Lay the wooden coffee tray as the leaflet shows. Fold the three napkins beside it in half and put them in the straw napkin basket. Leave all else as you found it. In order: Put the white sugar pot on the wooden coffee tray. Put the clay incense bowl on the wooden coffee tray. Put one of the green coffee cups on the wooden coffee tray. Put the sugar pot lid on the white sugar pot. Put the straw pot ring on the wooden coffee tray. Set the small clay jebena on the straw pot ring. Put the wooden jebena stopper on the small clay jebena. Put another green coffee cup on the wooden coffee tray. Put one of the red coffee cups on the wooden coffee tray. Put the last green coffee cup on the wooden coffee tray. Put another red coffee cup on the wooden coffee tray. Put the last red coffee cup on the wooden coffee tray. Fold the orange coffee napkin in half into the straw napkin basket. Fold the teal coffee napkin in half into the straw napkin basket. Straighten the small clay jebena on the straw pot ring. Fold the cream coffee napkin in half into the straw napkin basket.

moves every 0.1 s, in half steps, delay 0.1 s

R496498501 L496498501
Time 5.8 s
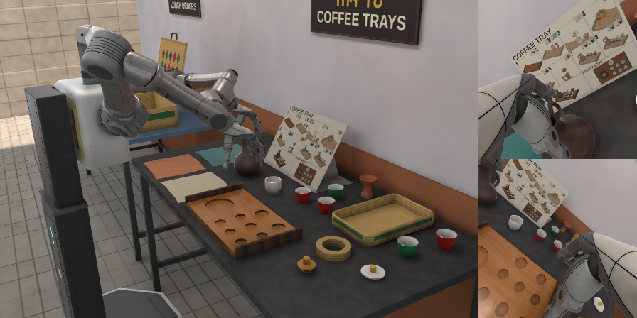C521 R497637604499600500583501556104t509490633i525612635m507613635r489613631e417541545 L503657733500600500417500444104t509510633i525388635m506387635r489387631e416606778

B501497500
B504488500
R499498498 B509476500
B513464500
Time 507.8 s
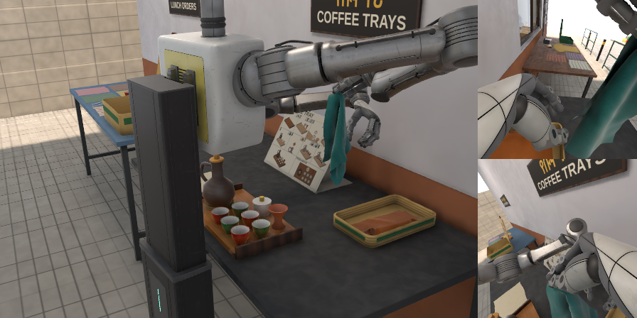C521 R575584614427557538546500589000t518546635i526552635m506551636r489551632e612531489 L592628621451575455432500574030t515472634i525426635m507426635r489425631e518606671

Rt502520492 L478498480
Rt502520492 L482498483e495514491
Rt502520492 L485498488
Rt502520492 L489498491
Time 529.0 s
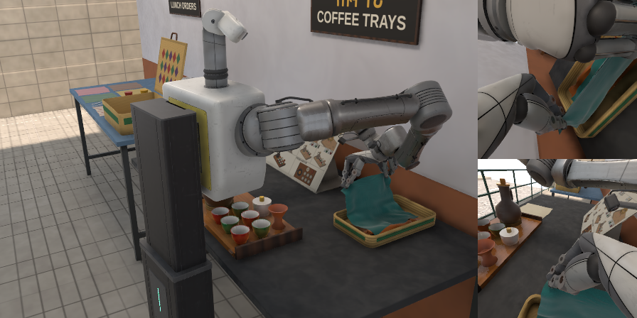C521 R587671627459589479454500589000t518545635i526552635m506551636r489551632e617580544 L629671648537591518455500589000t517456636i525446636m507448636r489449631e519632676

R513518477t502520492 L513516477t503478492
R515518476t502520492 L515516476t503478492
R515518476t502520492 L515516476t503478492
R513518477t502520492 L513516477t503478492
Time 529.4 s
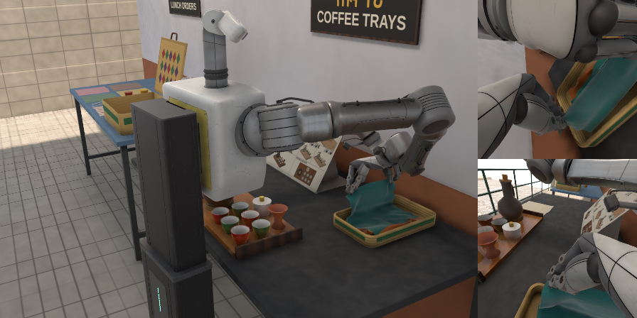C521 R591675622458588479454500589000t518545635i526552635m506551636r489551632e618583541 L633675644536591519454500589000t517456636i525446636m507448636r489449631e522633671

R511518477t502520492 L511518475t503478492
R511518475t502520492 L511518477t503478492
R513520475498500501500t502520492 L511518477500500500500t503478492
R513520477t502520492 L511518477t503478492
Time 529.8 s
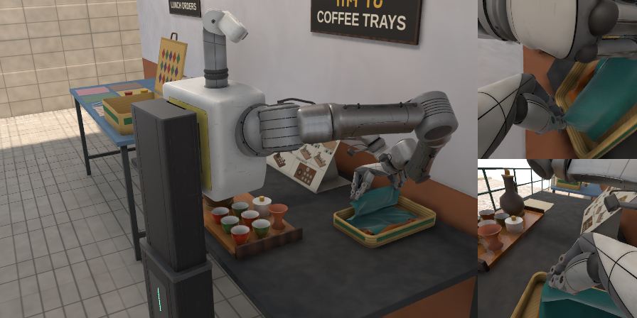C521 R594679617458588479454500589000t518545635i526552635m506551636r489551632e619585537 L636679639536591519454500589000t517456636i525446636m507448636r489449631e525634667

R511520477t502520492 L511518475t503478492
R511520475t502520492 L511518475t503478492
R511518475t502520492 L509518476t503478492
R509518476t502520492 L509518476t503478491
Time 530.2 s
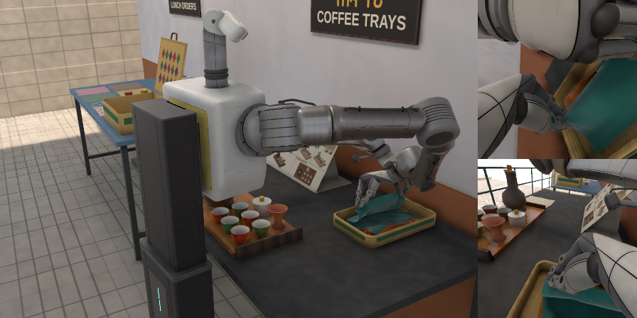C521 R597684612458588478454500589000t518545635i526552635m506551636r489551632e619589534 L639684634536591519454500589000t517456636i525446636m507448636r489449631e528634662

R509518476t502520492 L509516478t503478491
R508514478t502520492 L508514480t503478492
R505510484t502520492 L505510484t503478492
R503508489t502520492 L502506487t503478492
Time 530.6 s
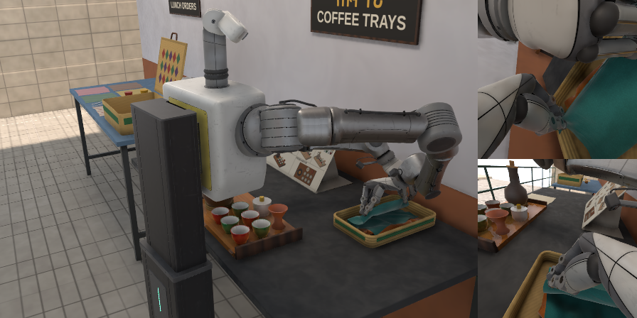C521 R600688607458588479454500589000t518545635i526552635m506551636r489551632e619591531 L642688629536591519454500589000t517456635i525446636m507448636r489449631e531635657

R502506493t502520492 L500504494t503478492
Rt502520492 L499500496t503478492
Rt502520492 Lt503478492
Rt502520492 Lt503478492
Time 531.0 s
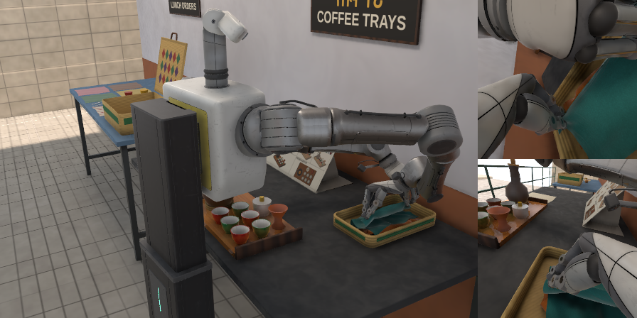C521 R601689605458588478454500589000t518545635i526552635m506551636r489551632e619592530 L642689627536591519454500589000t517456636i525446636m507448636r489449631e532635655

R496498499t502520492 Lt503478492
Rt502520492 Lt503478492
Rt502520492 Lt503478492
Rt502520492 Lt503478492
Rt502520492 Lt503478491
R499498498t502520492 Lt503478491
R502500493t502520492 L497498499t503478492
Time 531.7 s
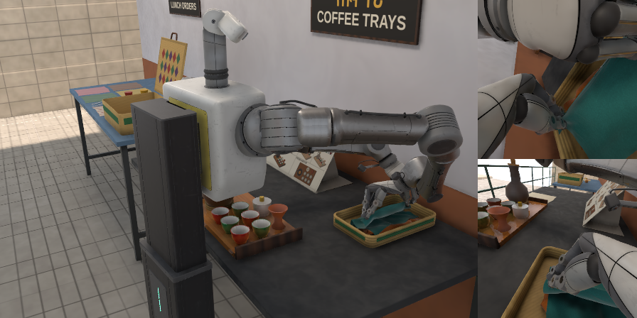C521 R601689605458588478454500589000t518545635i526552635m506551636r489551632e619592530 L643689627536591519454500589000t517456636i525446636m507448636r489449631e532635655

R505502490t502520492 L501500496t503478492
R506502487t502520492 L503500495t503478492
R508502485t502520492 L503500495t503478492
R507502483t502520492 L501500496t503478492
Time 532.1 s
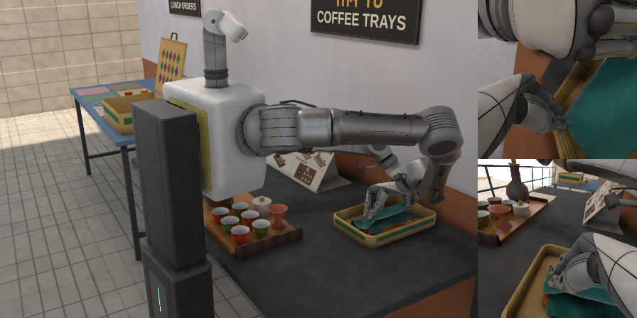C521 R602690604458588478454500589000t518545635i526552635m506551636r489551632e619592529 L643690626536591519454500589000t517456636i525446636m507448636r489449631e532634654

R506500485t502520492 L501500496t503478492
R504500488t502520492 L501500496t503478492
R501500491t502520492 L499500496t503478492
R500500494t502520492 Lt503478492
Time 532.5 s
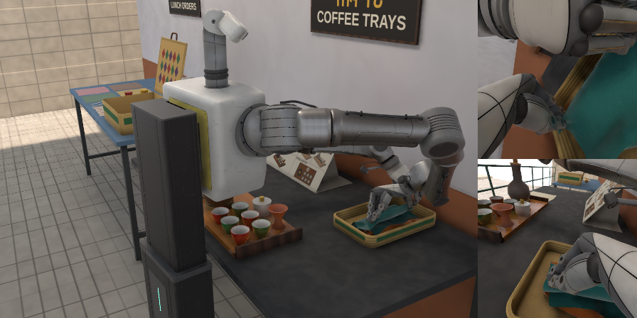C521 R604690601458588479454500589000t518545635i526552635m506551636r489551632e619593527 L644690625536591519454500589000t517456636i525446636m507448636r489449631e533634652

R499500496t502520492 Lt503478492
Rt502520492 Lt503478491
Rt502520492 Lt503478491
Rt502520492 Lt503478492
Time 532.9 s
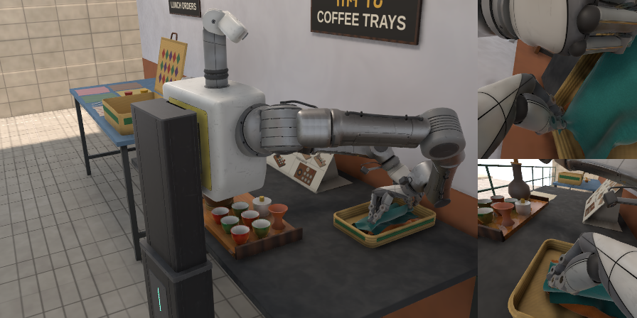C521 R605691600458588478454500589000t518545635i526552635m506551636r489551632e619593526 L644691625536591519454500589000t517456635i525446636m507448636r489449631e534634652

Rt502520492 Lt503478492
Rt502520492 Lt503478492
Rt502520492 Lt503478492
Rt502520492 L497498499t503478492
R499500498t502520492 L497500499t503478492
R503502495t502520492 L500500500t503478492
R504506492t502520492 L500504500t503478492
R506506492t502520492 L500506500t503478492
